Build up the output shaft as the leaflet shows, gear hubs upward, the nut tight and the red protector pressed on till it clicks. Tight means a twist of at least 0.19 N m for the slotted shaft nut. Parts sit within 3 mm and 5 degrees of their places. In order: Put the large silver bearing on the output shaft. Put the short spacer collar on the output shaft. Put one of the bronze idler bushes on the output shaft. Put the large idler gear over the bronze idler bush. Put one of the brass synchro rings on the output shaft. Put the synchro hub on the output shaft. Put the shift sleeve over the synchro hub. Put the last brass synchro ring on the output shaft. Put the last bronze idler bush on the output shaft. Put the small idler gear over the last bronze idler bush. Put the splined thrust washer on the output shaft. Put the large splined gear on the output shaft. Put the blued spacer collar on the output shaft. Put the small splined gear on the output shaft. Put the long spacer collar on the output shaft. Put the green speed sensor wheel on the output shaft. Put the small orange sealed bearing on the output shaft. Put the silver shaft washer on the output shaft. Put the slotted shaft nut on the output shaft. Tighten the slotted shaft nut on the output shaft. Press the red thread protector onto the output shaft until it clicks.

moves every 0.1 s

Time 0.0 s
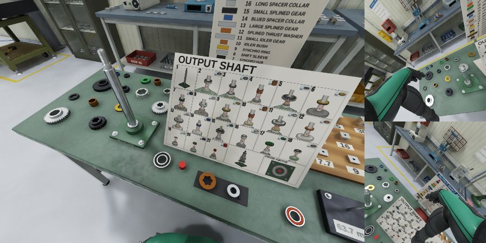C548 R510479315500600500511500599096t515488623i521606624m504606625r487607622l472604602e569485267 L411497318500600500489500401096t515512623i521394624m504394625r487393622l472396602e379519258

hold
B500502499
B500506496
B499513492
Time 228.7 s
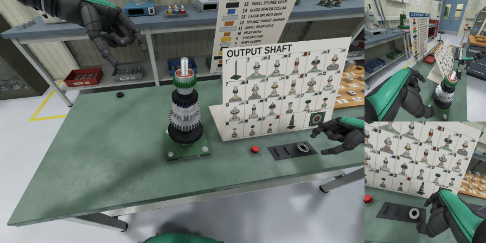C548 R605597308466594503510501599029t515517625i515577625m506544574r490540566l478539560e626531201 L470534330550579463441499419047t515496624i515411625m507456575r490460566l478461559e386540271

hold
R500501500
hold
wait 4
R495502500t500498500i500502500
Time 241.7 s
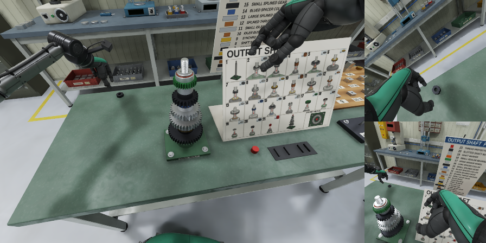C548 R541534322448585501498497600032t516515625i515579626m506544574r490540565l479539560e622528242 L418587385505600500519499402024t515481624i515427625m506457573r490460565l479461559e393546278

R531501497497513511500 L485534518500492507500
R524500498498510508500 L491529511500495504500
R515500498499507505500 L496521505
R507500498 L499511501
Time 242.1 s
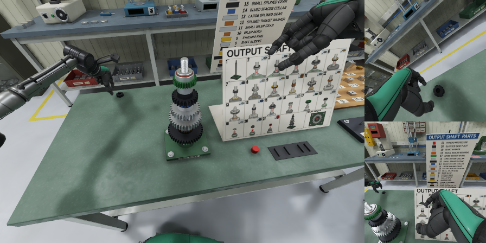C548 R549534321439579507511500599032t516515625i515579626m506544574r490540566l479539560e625529232 L414598389500600500524500403028t515483624i515424625m506457574r490460566l478461560e398549282

R503500499500501501500 L500504500
hold
hold
hold
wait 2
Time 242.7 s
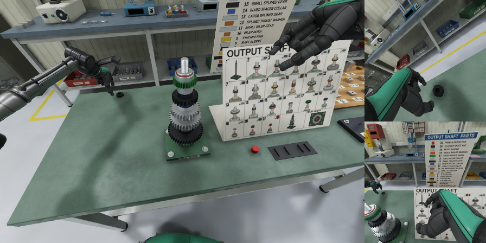C548 R550534321439579507511500599032t516515625i515579626m506544574r490540566l479539560e625530231 L415598389500600500524500403028t515483624i515424625m506457574r490460566l478461560e398550282

L505503501t500503500i500497500
L509507502
L513512503
L513514503
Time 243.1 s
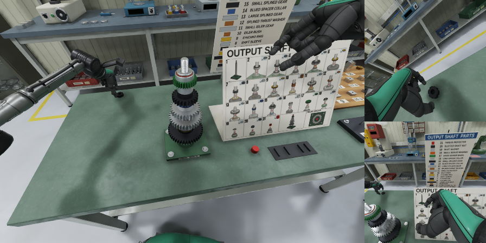C548 R550534321439579507511500599032t516515625i515579626m506544574r490540566l479539560e625530231 L418601390500600500524500403032t515486624i515421625m506457574r490460566l478461560e400551283

L510514502
L505511500
L502506500
hold
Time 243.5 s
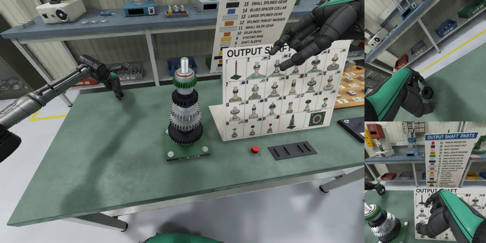C548 R550534321439579507511500599032t516515625i515579626m506544574r490540566l479539560e625530231 L420605390500600500524500403032t515486624i515421625m506457574r490460566l478461560e402553284

hold
Lt500496500i500502500
Lt500494500i500504500
hold
Lt500496500i500504500
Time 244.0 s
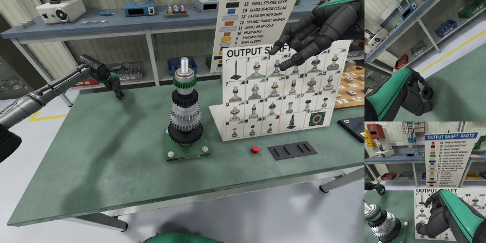C548 R550534321439579507511500599032t516515625i515579626m506544574r490540566l479539560e625530231 L420605390500600500524500403026t515481624i515424625m506457574r490460566l478461560e402553284

Lt500496500i500504500
Li500504500
Lt500496500
Li500504500
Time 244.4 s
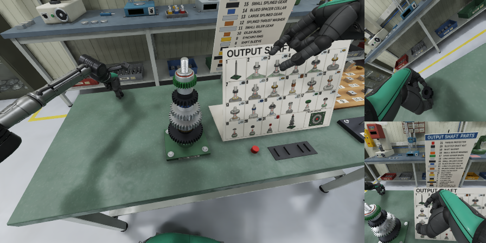C548 R550534321439579507511500599032t516515625i515579626m506544574r490540566l479539560e625530231 L420605390500600500524500403020t515477624i515428625m506457574r490460566l478461560e402553284

Lt500496500
Lt500496500i500503500
Lt500501500i500504500
Lt500497499i500503499
Lt501489498i501510498m500500498r500499498l500500498
Lt501482495i502515496m500500497r500500497l501500497
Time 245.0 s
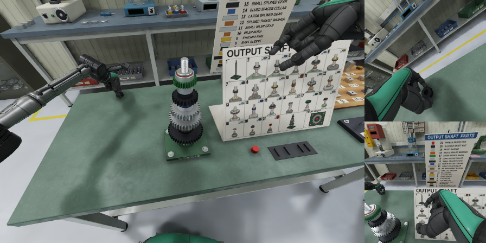C548 R550534321439579507511500599032t516515625i515579626m506544574r490540566l479539560e625530231 L420605390500600500524500403015t515475624i515431625m506457573r490459565l478461558e402553284

Lt501481495i502516496m500500497r500500497
Lt500488498i501511498m500500497r500500497l501499497
L500500500t500499501i500501501m500500497r500500497
Lt500499501i500501501m500500497r500500497l500500498
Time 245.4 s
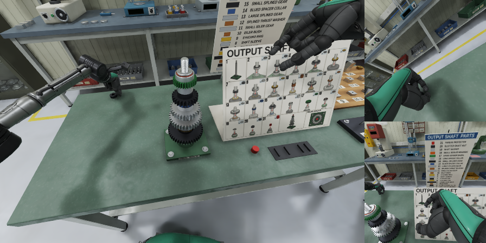C548 R550534321439579507511500599032t516515625i515579626m506544574r490540566l479539560e625530231 L420605390500600500524500403000t516462622i517443623m506457569r490460561l479460555e402553284

Lt500506503i499496503m500500505r500500505l500501504
Lt500502502i499497502l500501505
L500497499t499501502i499499502
L500491499t500497501i500502501
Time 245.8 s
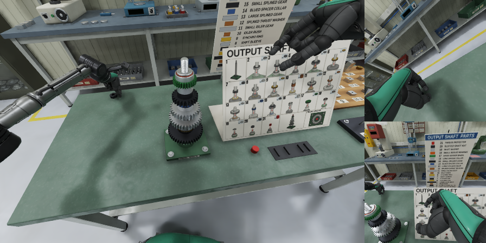C548 R550534321439579507511500599032t516515625i515579626m506544574r490540566l479539560e625530231 L420605390500600500524500403000t515463624i516441626m507457574r490460566l479461560e402553284

L501481499t499496500i500504500
L507469494500502500500t500495500i501506500
L515462487500504500500t500495500i501505500e489486495
L523461478500506500500t500499500e485486492
